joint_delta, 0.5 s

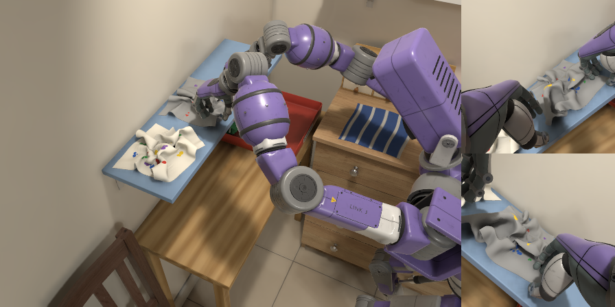R joints 133 15 -66 60 63 -86 33, 688 -50 355, 4 1 -100, 99 14 4, 25, tips 15 27 124, 21 67 125, 4 67 125, -13 67 122. L joints 142 24 -70 65 71 -92 35, 654 120 412, 1 -1 -100, -100 6 -1, 33, tips 15 -23 124, 21 -71 125, 4 -72 125, -12 -71 122. Torso joints 340. Base. Camera 184 828 1168, 36 -58 -73, -87 -48 -4

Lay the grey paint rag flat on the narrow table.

R498497499492498505496475t503524492i499485496m500491497r500493500 L500500500500500500500499t500500500m500501500 B500500500
